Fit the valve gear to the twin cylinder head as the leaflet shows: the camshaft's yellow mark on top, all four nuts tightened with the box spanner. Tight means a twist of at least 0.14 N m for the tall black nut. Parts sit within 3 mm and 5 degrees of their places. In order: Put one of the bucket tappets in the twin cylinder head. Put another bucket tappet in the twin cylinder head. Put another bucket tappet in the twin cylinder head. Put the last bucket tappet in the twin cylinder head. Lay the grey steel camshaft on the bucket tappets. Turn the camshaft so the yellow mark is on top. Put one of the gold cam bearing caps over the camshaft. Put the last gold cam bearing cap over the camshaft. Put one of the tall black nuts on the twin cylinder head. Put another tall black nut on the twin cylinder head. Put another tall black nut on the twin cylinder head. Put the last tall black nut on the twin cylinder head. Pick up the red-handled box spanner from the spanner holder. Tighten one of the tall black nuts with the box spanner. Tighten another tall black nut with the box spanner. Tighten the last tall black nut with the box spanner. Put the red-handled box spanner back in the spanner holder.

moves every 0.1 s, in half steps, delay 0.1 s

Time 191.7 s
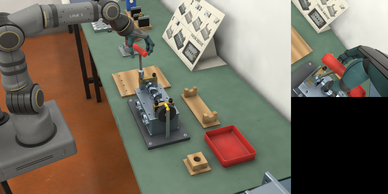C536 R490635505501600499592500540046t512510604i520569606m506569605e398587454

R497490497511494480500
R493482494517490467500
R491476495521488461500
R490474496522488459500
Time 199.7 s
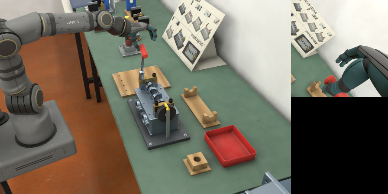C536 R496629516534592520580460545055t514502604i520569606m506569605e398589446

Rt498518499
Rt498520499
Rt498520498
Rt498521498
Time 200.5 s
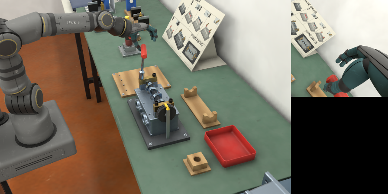C536 R497630516534592520580460546051t514505605i520569606m506569605e398588447

R514498498t497524497
R512498497t497525497
Rt497526496
hold
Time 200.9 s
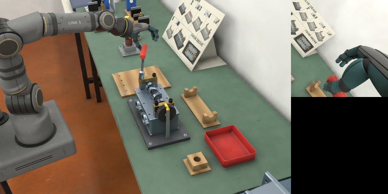C536 R497630516534592520580461545051t514506605i520569606m506569605e399588447

R506498498t497511500i500496500m500496501
R486500497500502500500t498509500i500497500m500498500
R470502495500506504500t499519498i499492499m500493499
R466506490496518512500t501531495i499488498m499489497
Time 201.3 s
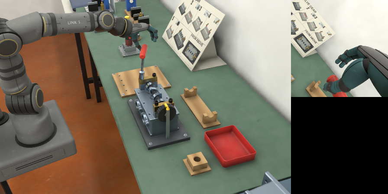C536 R496630516534592519580461545047t514507605i520566606m505566605e399588447

R473508483495526519500t502532492i499487497m499487496e486498504
R485510480493534525500t499495501i501503501m500502501e502498510
R495512476494536526500t497484502e512498512
R498514475493538529500t496478503m501508502e517496519
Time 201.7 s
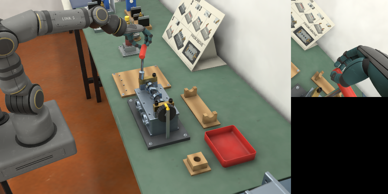C536 R491631513527596513590471533020t515527603i520558605m505559604e396588447

R498514475493536529500t498490501i500503500m500504501e515496526
R498512475492536527500t500498500m500501500e512494534
R498512475494536526500t500502500
R498512475494538526500
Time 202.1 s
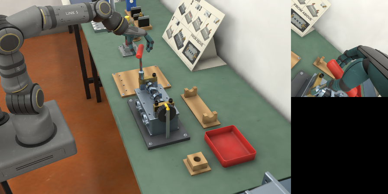C536 R491634509513599504598487514040t512512604i520564605m505565605e398588451

R498512479493534525500t500502500
R499508487494522518500
hold
R501500497
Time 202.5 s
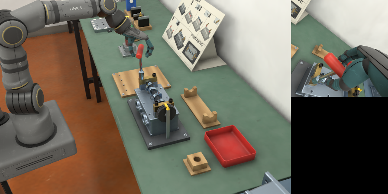C536 R490635506500600500600500497038t512514604i520564605m505565605e399586459

hold
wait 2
Rt500501500i500499500m500499500
Rt500505500i500495500m500495500
hold
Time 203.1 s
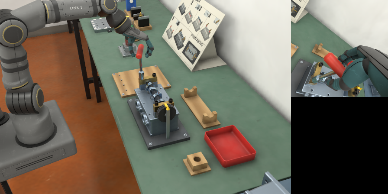C536 R490635505500600500600500497037t513515604i520563605m505564605e399586459

Rt500505500i500495500m500495500
Rt500504500i500495500m500495500
Rt500504500i500495500m500495500
Rt500504500i500495500m500495500
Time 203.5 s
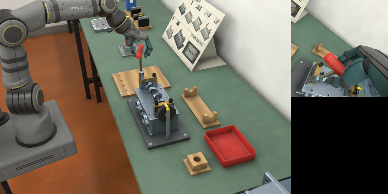C536 R490635505500600500600500497025t513520605i520557605m505558605e399586459

Rt500504500i500495500m500495500
Rt500504500i500495500m500495500
Rt500504500i500495500m500495500
Rt500505500i500494500m500495500
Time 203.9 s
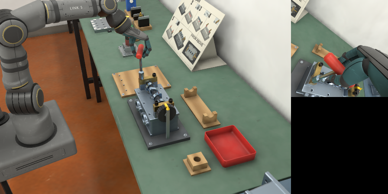C536 R490635505500600500600500497014t513525605i520551605m505552605e399586459

Rt500505500i500494500m500495500
Rt500505500i500494500m500495500
Rt500500499i500499500m500495500
Rt500503499i499498499m500497500
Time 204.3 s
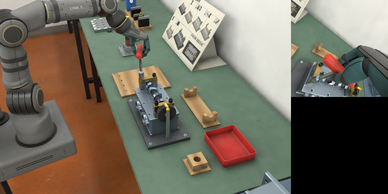C536 R490635505500600500600500497007t512527605i521547607m505546605e399586459

Rt501507498i498494498m500499499
Rt501510498i499494498
Rt501508499i499495499
hold
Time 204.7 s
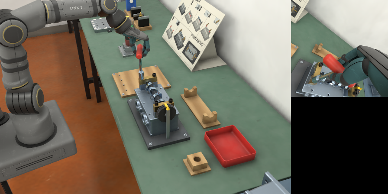C536 R490636505500600500600500497005t513528605i520546606m505545605e399586459

Rt500506498
Ri499494498
hold
Rt501507498
R502494499t501508498m500499499
R500476500t501509498i498494498m500498499
R502456495
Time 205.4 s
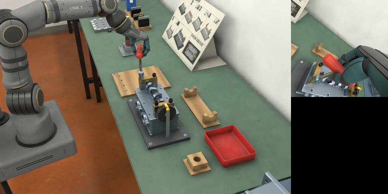C536 R490636505500600500600500497005t513528605i521546606m505545605e399586460

R507434480500496500500
R513430458500488500500
R523438430500476500500e503504460
R529454408501466502500
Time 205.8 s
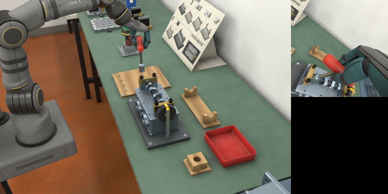C536 R491627503500600500600500499005t512528605i520546606m505545605e399587458

R534470395499460503500
R534484393498458501500
R534496395498458501500
R534508395498458501500
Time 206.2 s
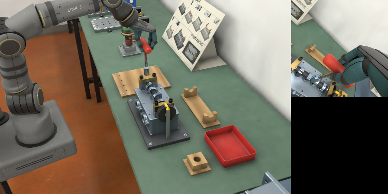C536 R496621487499600499598501520005t512528605i520546606m505545605e401588448

R536520394498458501500
R534534399498460501500
R526548422500468500500
R516554450500480500500
